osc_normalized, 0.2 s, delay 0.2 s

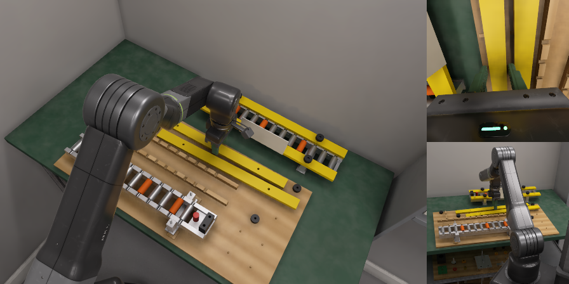R 473 -486 40, -2 -1 -100, -67 74 0, 39. Base. Camera -32 -258 905, 51 -21 -84, -28 -96 6

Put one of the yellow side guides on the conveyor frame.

[-0.002, 0.007, -0.001, 0.000, 0.000, 0.000, 0.28, 0.000, 0.000, 0.000]
